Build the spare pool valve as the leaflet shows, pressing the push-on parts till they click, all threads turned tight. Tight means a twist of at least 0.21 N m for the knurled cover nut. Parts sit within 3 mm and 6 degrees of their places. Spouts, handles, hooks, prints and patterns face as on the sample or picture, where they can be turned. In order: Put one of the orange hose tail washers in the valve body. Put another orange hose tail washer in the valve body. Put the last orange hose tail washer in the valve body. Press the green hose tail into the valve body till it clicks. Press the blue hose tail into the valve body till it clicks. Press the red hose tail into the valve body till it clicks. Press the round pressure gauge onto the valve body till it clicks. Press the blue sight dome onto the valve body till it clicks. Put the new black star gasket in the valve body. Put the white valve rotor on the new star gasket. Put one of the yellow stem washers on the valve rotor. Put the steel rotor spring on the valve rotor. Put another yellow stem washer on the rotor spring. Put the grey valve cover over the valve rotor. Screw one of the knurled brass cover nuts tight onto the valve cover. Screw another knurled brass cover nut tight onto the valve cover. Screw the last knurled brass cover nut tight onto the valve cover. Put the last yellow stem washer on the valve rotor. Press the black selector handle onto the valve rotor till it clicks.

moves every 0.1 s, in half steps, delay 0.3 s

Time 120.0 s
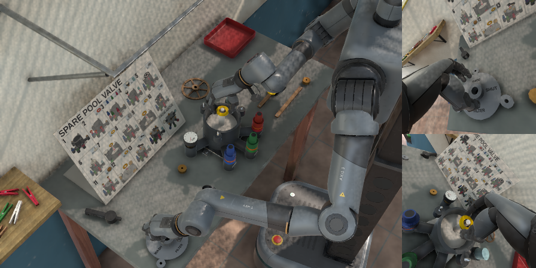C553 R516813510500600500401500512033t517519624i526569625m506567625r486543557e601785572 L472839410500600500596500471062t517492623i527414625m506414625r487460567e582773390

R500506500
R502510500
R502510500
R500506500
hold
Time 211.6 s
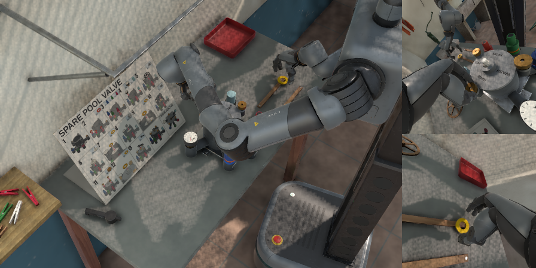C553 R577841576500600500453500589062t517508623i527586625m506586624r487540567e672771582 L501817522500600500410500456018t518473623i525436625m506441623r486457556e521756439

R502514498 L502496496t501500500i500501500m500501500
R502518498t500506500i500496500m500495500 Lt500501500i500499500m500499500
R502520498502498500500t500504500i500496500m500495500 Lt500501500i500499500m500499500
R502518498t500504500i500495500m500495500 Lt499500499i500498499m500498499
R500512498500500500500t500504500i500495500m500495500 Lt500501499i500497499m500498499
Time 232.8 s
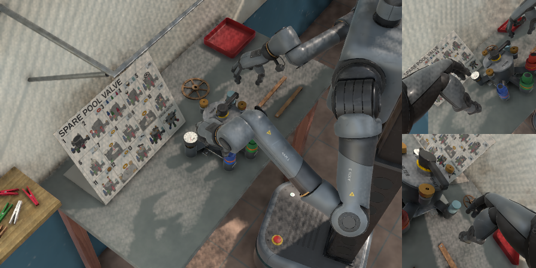C553 R540819549500600500402500521050t517513623i527580625m506580624r487540566e642780589 L509798465506599510563504422077t517500623i528407625m506407625r487459567e592779397

done
